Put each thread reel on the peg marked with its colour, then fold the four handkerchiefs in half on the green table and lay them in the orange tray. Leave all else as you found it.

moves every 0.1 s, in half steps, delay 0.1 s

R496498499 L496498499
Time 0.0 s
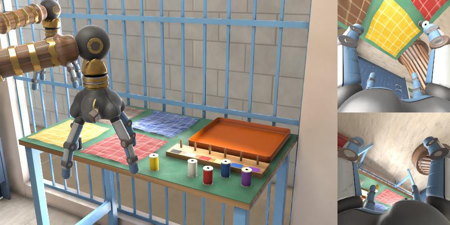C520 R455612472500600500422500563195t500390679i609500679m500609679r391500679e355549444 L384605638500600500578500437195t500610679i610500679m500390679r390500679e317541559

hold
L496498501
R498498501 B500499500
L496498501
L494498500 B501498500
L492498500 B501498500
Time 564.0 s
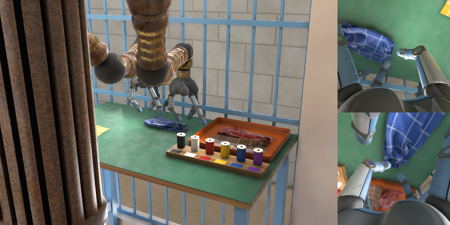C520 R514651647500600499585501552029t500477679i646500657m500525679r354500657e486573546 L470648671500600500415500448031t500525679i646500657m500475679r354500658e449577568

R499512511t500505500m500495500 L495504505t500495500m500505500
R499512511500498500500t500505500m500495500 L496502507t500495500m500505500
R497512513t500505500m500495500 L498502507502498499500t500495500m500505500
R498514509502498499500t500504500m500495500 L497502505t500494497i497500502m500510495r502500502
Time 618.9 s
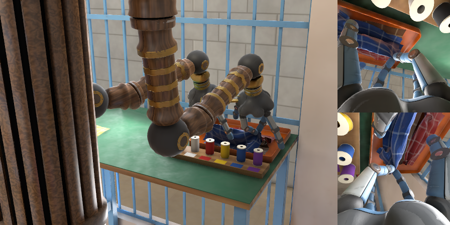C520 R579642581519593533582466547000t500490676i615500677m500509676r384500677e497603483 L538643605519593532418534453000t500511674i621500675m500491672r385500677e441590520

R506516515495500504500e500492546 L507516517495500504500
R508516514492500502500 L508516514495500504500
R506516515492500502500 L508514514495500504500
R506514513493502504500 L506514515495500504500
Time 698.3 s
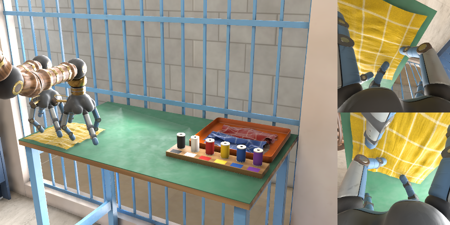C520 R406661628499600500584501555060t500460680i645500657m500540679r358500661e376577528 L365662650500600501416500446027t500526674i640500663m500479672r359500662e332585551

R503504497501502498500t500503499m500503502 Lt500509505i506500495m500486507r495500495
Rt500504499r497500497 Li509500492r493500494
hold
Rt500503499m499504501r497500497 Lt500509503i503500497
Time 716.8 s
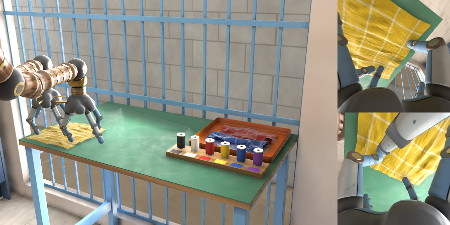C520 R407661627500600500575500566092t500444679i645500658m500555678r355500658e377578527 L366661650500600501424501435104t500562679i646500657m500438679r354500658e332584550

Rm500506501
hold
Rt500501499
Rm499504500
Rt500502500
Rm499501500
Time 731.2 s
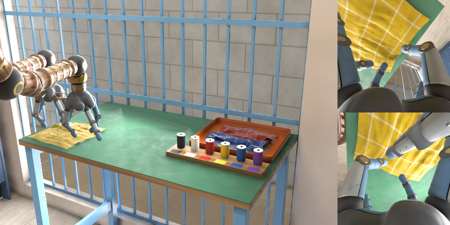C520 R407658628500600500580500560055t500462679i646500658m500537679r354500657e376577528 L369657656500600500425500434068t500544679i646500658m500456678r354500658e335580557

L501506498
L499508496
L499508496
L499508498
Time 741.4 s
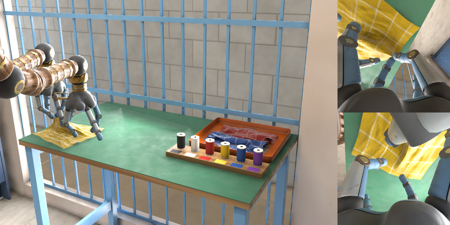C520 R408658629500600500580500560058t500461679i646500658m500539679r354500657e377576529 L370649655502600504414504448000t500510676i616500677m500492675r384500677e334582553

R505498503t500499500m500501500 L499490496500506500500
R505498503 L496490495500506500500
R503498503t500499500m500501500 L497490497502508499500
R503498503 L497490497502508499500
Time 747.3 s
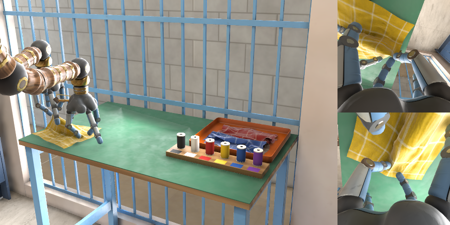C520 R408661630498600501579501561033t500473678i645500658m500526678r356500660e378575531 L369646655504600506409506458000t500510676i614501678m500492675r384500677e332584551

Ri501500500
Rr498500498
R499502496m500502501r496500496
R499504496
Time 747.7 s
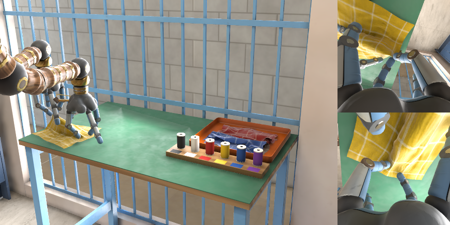C520 R408661630498600501579501561034t500473679i647500657m500527678r357500660e378575531 L369646655504600506409506458000t500510676i614501678m500492675r384500677e332584551

hold
R497504497t500501500m500501501r497500497
Rt500504498i499500501m500496498r498500498
Rt500508496i495500504m500489495r502500501
Rt500510495i491500508m500485493r506500505
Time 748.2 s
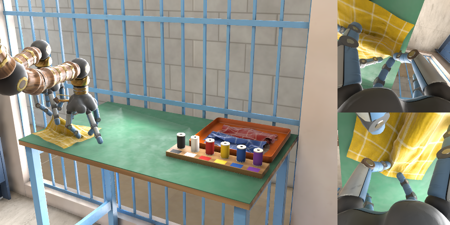C520 R408662630498600501579501561026t500477677i644500659m500522676r359500662e378575531 L369646655504600506409506458000t500510676i614501678m500492675r384500677e332584551

Rr507500506
Ri492500506m500495498r506500504
R497502497t500492505i507500494m500511507r489500491
Rt500494504i508500494m500508505r489500491
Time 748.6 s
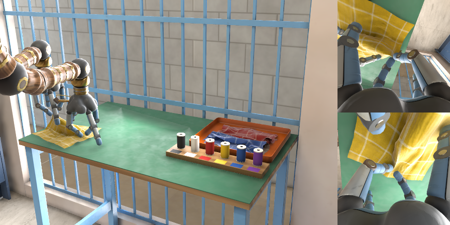C520 R408662630498600501579502561013t500482675i637500665m500514673r365500667e378575531 L369646655504600507409506458000t500510676i614501678m500492675r384500677e332584551

Rt500494504i509500492m500508505r489500491
Rt500501500i502500498m500497499r497500497
R495502497t500510495i495500504m500485492r503500502
R495502495t500517490i492500506m500474484r507500506
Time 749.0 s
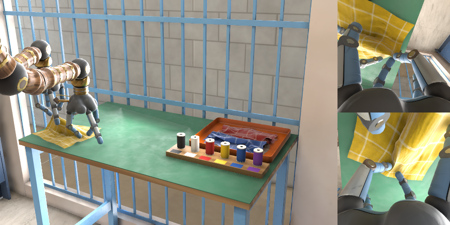C520 R407662630497600501579502561014t500482676i644500659m500515675r357500660e378575531 L369646655504600506409506458000t500510676i614501678m500492675r384500677e332584551

Rt500518489i492500506m500474483r508500506
Rt500510494i492500506m500486490r508500506
Rt500509495i492500505m500489493r508500506
Rt500508496i492500505m499493496r508500505
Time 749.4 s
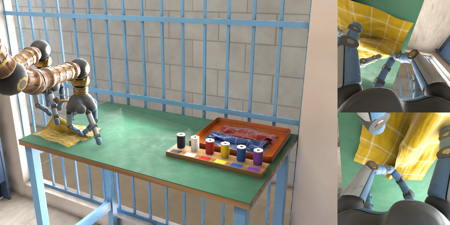C520 R407662630497600500580502561000t500489673i633500667m501502667r366500667e378575531 L369646655504600507409507459000t500510676i614501678m500492675r384500677e332584551

Rt500507496i492500505m499495498r508500505
Rt500505499i492500505m499499502r508500505
Rt500503500i492500505m499502504r508500505
Rt500503501i491500504m499504506r508500504
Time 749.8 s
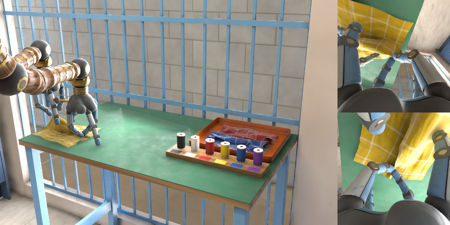C520 R407662630497600500580502561000t500488675i623500673m501502669r376500673e378575531 L369646655504600507409507459000t500510676i614501678m500492675r384500677e332584551

Rt500502501i492500504m499504506r505500502
Rt500502501i498500501m500505506r501500500
Rt500501500i505500498m500505505r496500498
Ri510500495m500504503r492500496
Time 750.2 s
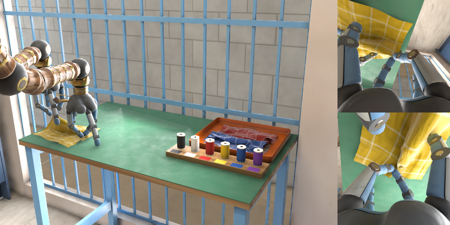C520 R407662630497600500580502561000t500489677i620500675m500507676r378500674e378575531 L369646655504600506409507459000t500510676i614501678m500492675r384500677e332584551

Rt500499501i512500493m500503502r489500494
Ri512500493m500503502r489500493
Ri510500493r490500494
R497500497t500498501i508500494m500503502r492500494
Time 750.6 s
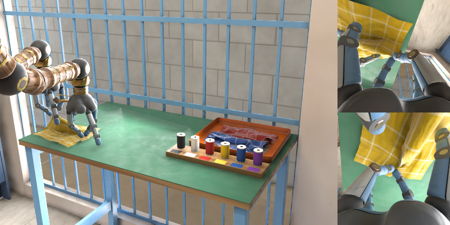C520 R407661630497600500580502561000t500489677i633500668m500507676r366500667e378575531 L369645655504600506409507459000t500510676i614501678m500492675r384500677e332584551

R497492497i507500495r494500495
R498486499i506500496r495500495
R499482498t500497501i508500494m500506502r491500493
R499484498t500494501i506500495m500509501
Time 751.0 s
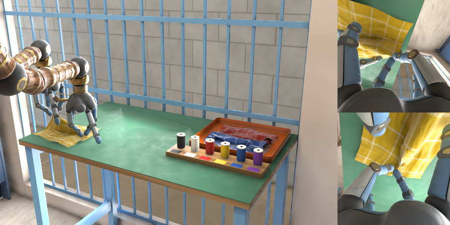C520 R407659630498600500580501561005t500487678i642500661m500511678r363500665e378575530 L369645655504600506409506458000t500510676i615501678m500492675r384500677e332584551

R499490498t500491501m500511501 Lt500484490m500524483r501500500
R500494500t500496500m500505500r495500496 Lt500488492i499500500m500519487
Rt500494500m500507500r495500496 Lt500486490i500499500m500522484
R502498499t500497500m500504500r497500497 Lt500483488m500525481
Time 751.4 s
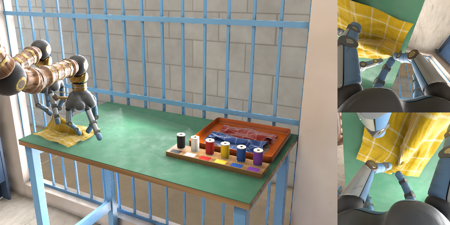C520 R407658631499600500580500561021t500479679i646500658m500520679r355500659e377575531 L369645655504600506409506458000t500510676i614500678m500492675r385500677e332584551

R502496499t500493500m500508500 Lt500482488i501500499m500527480
R502496499t500497500m500504500r498500498
R501496502t500494500m500507500
Rm500504500r496500496
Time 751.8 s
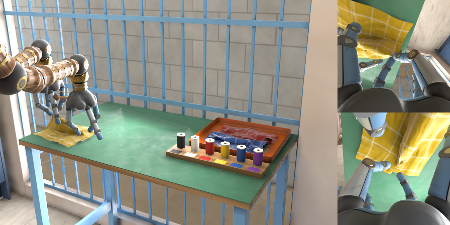C520 R408658631500600500580500561034t500473679i646500658m500527678r357500660e378574531 L369645655504600506409506458000t500510676i614500677m500492675r385500677e333584551

R500496500t500494500m500506501
R500496500
R502494499t500495500m500506500r496500496
R502496499t500496500r497500497
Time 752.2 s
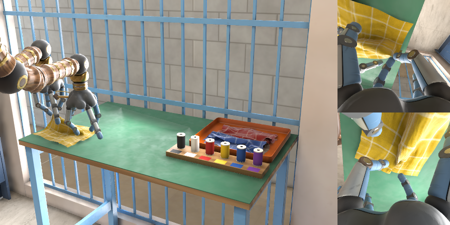C520 R408657632500600500580500561046t500467679i646500658m500533679r357500660e378574532 L370645655504600506409506458000t500510676i615500677m500492675r385500677e332584551

R500496500t500495500m500505500 Lt500484489m500524482
R500496500m500504500 Lt500490493i498500501m500516489r502500501
Rt500495500m500505500 Lt500495497m500509495
R501498498t500497500r497500497 Li499500501r501500500
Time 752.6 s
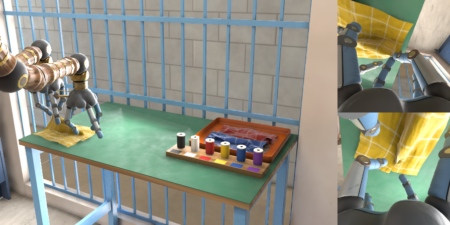C520 R408657632500600500580500560057t500461679i646500658m500538679r358500661e378573533 L369645655504600506410506458000t500511676i614500678m500492675r386500678e332584551

Li501500500r499500500
hold
Rr497500497
hold
Rr497500497 Lr500500499
Rr497500497 L499494498498500499500i501500499
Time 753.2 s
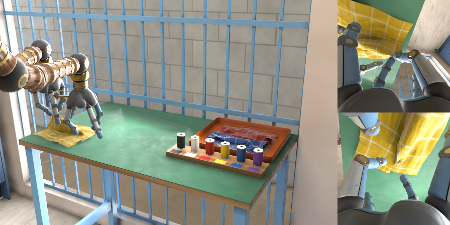C520 R408657632500600500580500560062t500460679i646500658m500541679r360500663e378573533 L369645654504600506410506458000t500511676i615500678m500492675r386500678e333584551

Rr497500497 L499492498495500497500
Rr497500497 L499490498495500495500r499500500
R499498498r497500497 L500488500495500495500t500492496m500511493
Rr496500496 L500486500495500495500
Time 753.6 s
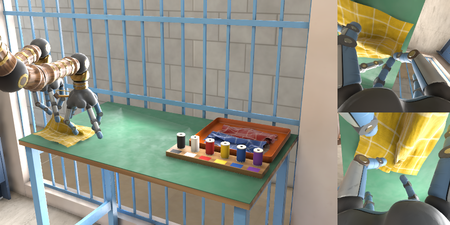C520 R408657633500600500580500560062t500460679i646500658m500541679r363500665e378573533 L370644655507600502410507458000t500511676i615501677m500492675r385500677e333582553

L499486498495498495500t500490494m500515491
Rr494500495 L501486498495498495500t500488492m500518488
L501486498494500493500t500485490m500522485
R499500496501500498500 L502486499492500494500t500483489m500525482
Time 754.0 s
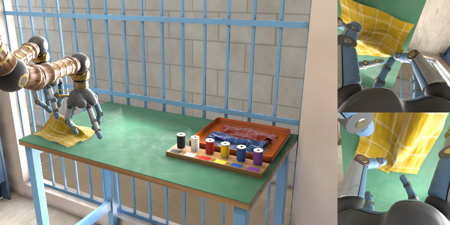C520 R408657633499600500580501560062t500460679i646500658m500541679r362500664e379573533 L370641655511599498410510458000t500511676i615501677m500492675r385500677e334581555

Rr495500496 L500488500493498496500t500481487m500527479
Rr495500496 L499488498493498496500
Rr495500496 L501486498493498496500
Rr496500496 L502486499493498496500
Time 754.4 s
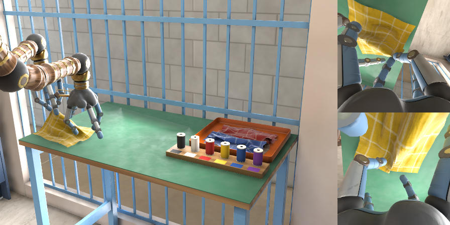C520 R408657633498600500580501560062t500460679i646500658m500541679r357500660e379573533 L370639655516598493411511457000t500511676i615502677m500492675r385500677e335580558

Rr497500497 L500488500495498495500
L500488500495498497500
hold
L501496498498498501500
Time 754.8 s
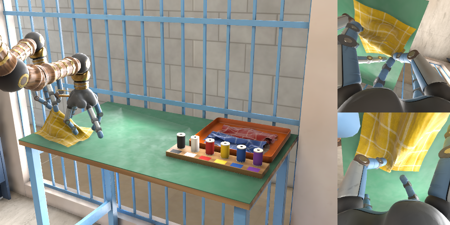C520 R408657633498600500580501560062t500460679i646500658m500541679r354500658e379573533 L370637655518598491411512456000t500511676i615502677m500492675r385500677e335579559

hold
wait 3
R497500497501496496500t500501500m500499500
R495504495501494496500t500502500m500497500
R492506494501494496500t500504498i499500501m500494498r501500501
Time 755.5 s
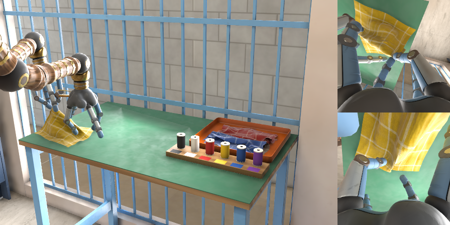C520 R408657632498600499579502561058t500461679i646500658m500539679r354500658e379572533 L370638655518598490411512457000t500511676i615504677m500492675r385500677e335579559

R492506494503494495500t500502500i500500499m500498500r499500500
R492506494503494495500t500503499i499500501m500496499r501500501
R492508494502492493500t500507497i494500505m500490496r505500504
R493510496t500500501i501500500m500499500r501500500
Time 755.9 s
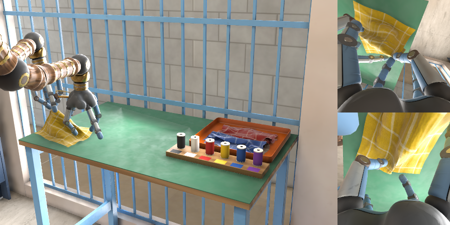C520 R407658632497600498578504563049t500465677i644500659m500533677r357500661e379572534 L369638655518598491410513457000t500511676i615505677m500492675r385500677e335579559

R495510495t500504499i497500502m500494498r499500499
R496508495t500497502i503500497m500504503r493500494
R495508495t500501500i502500498m500500501r494500495
R494510493t500506498i498500502m500492497r498500498
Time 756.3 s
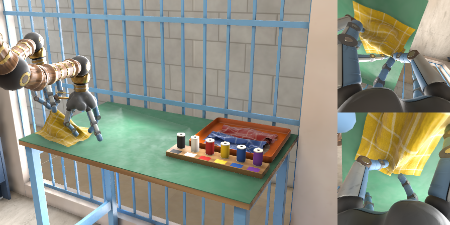C520 R406660632496600498578504563048t500466678i644500659m500533678r356500660e379572534 L369638655518598491410513458000t500511676i614506677m500492675r385500677e335579559

R494510493t500502501i502500499m500499501r498500498
Rt500503499i500500501m500495498r499500499
Rt500498502i502500498m500504503r498500498
hold
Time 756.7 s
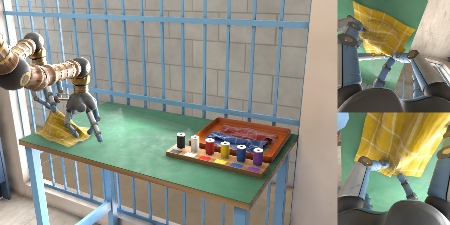C520 R406661632496600498578505563039t500469678i644500659m500528677r355500659e380572534 L369638655518598491410513458000t500511676i614506677m500492675r385500677e334579559

Rt500500501i502500498m500502502r499500499
Rt500503499i503500497m500496499
Rt500508496i500500499m500489495r506500505
Rt500511495i496500504m500484492r508500506
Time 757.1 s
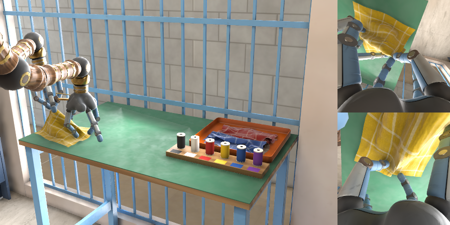C520 R406661632496600498578505563030t500474676i640500663m500523676r357500660e380572534 L369638655518598491410513458000t500511676i614506677m500492675r385500677e335579559

Rt500510496i494500505m500486493r508500506
Rt500509496i494500504m500487493r508500506
Rt500494505i508500493m500511507r492500494
Rt500493504i509500492m500510506r492500494
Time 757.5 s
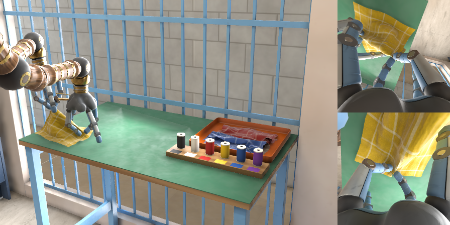C520 R406661632496600498578505563012t500481674i636500666m500513671r362500664e380572534 L369638655518598491410513458000t500511676i614506677m500492675r385500677e335579559

Rt500499501i503500498m500502502r499500499
Rt500497502i504500496m500506503r497500497
Rt500499502m500504503
Rt500500501i502500498m500502502r497500497
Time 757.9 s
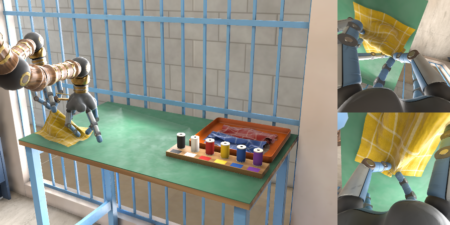C520 R406661632496600498578505563029t500475678i642500661m500523677r356500659e380572534 L369638655518598491410513458000t500511676i614506677m500492675r385500677e335579559

Rt500501501i504500496m500501502r498500498
Rt500503499m500496499r499500500
R495504495t500509495i501500499m500486493r504500503
Rt500515492i497500502m500478488r508500506
Rt500509496i494500505m500488493r508500506
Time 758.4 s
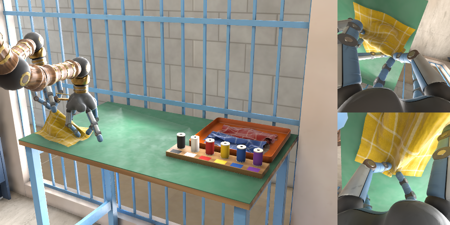C520 R406661632496600498578505563013t500482675i640500663m500515674r357500660e380572534 L369638655518598491410513458000t500511676i615507677m500492675r385500677e334579559

Rt500492505i508500493m500510507r495500496
Rt500492504i511500491m500509506r494500496
Rt500502499i506500495m500497499r501500501
Rt500508496i496500503m500489494r508500506
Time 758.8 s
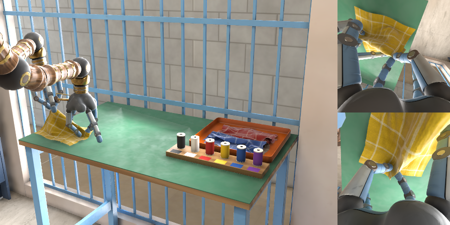C520 R406661632496600498578505563013t500482676i643500660m500515675r356500659e380572534 L369638655518598491410513458000t500511676i615507677m500492675r385500677e335579559

Rt500498502i503500497m500504502r498500498
Rt500498502i502500498m500502502r497500498
Rt500507497i498500501m500492495r502500502
Rt500518489i492500506m500476484r508500506
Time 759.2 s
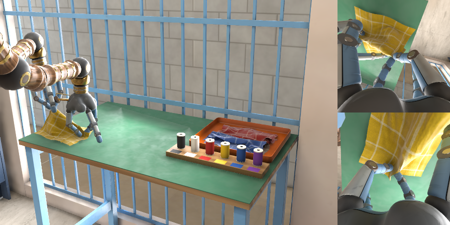C520 R406661632496600498578505563005t500486675i642500661m500510674r358500661e380572534 L369638655518598491410513458000t500511676i615507677m500492675r385500677e335579559

Rt500496503i504500496m500507505r496500497
Rt500497502i506500496m500504503r494500495
Rt500505497i500500501m500493496r501500500
Rt500515491i492500506m500480486r507500505
